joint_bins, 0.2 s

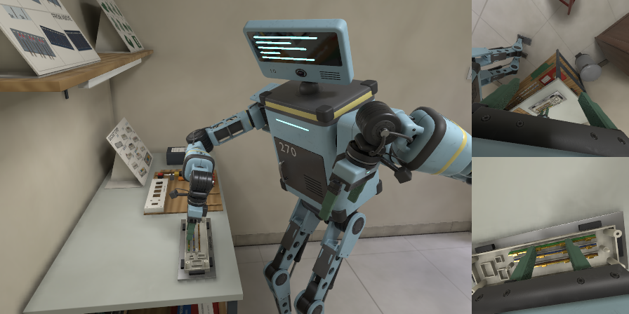R joints 82 27 -86 97 -127 85 95, 494 -114 44, 20 -8 -98, -41 -91 -1, 54. L joints 9 94 34 119 116 -99 -44, 341 401 363, 5 -25 -97, 98 18 0, 110. Torso joints 465. Base. Camera 881 819 715, -49 -79 -35, -85 52 2

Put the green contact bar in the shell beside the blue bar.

127 130 127 130 127 128 129 102 128 128 128 128 128 128 128 255 128 128 128 128
